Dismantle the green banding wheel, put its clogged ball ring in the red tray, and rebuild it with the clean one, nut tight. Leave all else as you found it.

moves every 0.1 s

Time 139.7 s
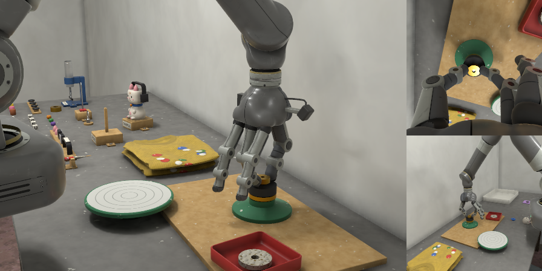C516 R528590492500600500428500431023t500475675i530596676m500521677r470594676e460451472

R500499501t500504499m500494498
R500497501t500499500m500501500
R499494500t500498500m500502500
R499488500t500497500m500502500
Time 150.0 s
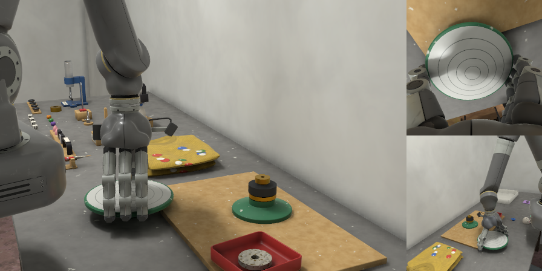C516 R461603497501599488507488401152t500395667i530590678m500594675r470590678e434444476

R501483500
R502477500
R506475499
R512475499
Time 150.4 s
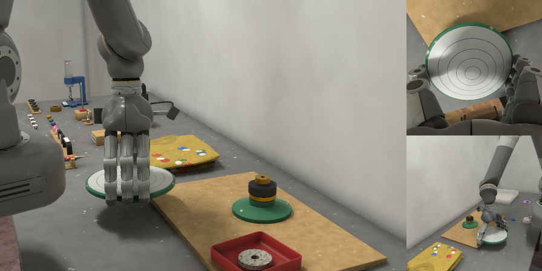C516 R463594497501599488507488401152t500395667i530590678m500594675r470589678e431440469

R522478498
R530481498
R533483498e512500491
R535484498
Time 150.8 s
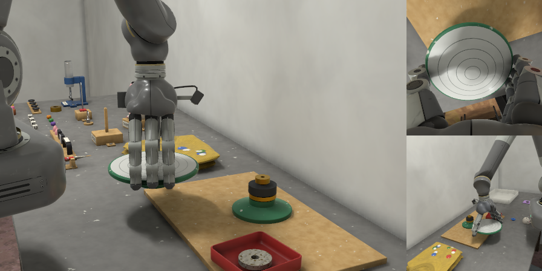C516 R476587496501599488507488401152t500395667i530589678m500594675r470589678e434438463

R535485497
R535485497
R535485497
R536485497
